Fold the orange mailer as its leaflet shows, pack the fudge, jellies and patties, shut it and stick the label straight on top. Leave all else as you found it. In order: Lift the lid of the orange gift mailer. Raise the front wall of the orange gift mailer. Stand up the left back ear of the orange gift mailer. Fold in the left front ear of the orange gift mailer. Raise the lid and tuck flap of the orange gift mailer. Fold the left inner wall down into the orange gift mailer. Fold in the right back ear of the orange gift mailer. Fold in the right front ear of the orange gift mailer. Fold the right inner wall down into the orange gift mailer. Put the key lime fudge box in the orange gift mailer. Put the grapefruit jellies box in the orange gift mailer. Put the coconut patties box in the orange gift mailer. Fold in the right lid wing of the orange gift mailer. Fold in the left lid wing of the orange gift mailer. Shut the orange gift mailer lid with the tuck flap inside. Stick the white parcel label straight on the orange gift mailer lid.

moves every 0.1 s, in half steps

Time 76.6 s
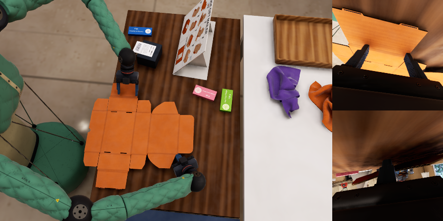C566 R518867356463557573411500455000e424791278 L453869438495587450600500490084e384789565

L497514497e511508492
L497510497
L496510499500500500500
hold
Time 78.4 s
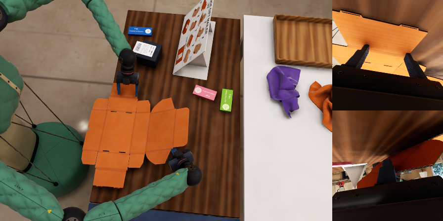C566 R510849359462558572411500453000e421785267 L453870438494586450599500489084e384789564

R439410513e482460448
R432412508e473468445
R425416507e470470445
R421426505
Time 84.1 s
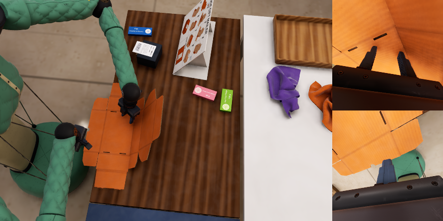C566 R406854366513598513472516406000e397774234 L455870403482597481572500430050e418800529

R441554537477480474500 L499514501
R465560535477482472500 L499512501
R482570538479482470500 L499512501
R496578538479484470500
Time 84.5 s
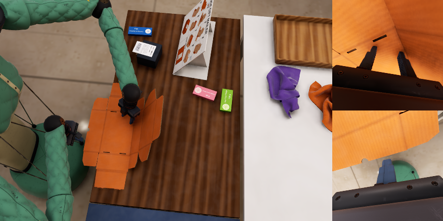C566 R400869374532595501487505401000e408789252 L455871403482597481571500430050e418801529

R504572535482486473500
R504544521489492483500
hold
R499498499
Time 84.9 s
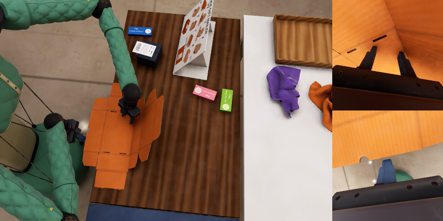C566 R400877377542591496492499400000e412797264 L455871403481596481571500430050e418801529

hold
R500496500
R508492500 L499512501
R518486499
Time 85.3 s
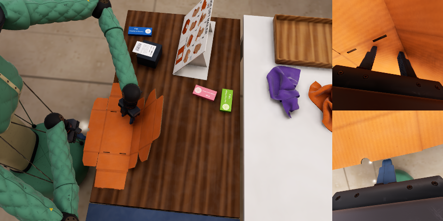C566 R402876378542591496492500400000e413797264 L455871403481596481571500430050e418801529

R517470497
R511454497
R521442499
R534438497
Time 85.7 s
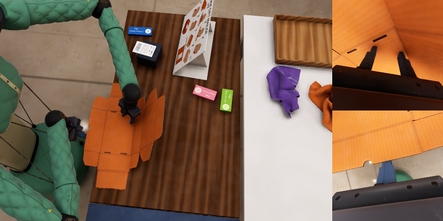C566 R405867377541591496492500400000e414791262 L455871403482597481572500430050e418801529

R547442496
R555448496
R564462496
R568476495
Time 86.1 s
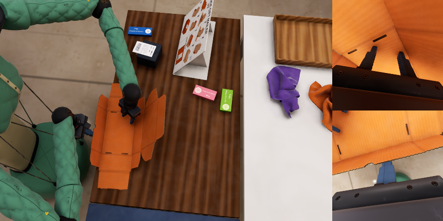C566 R417857376541591496492500400000e417781259 L455871403482597481572500430050e418801529

R569494493
R569508493
R561520493
R550528493
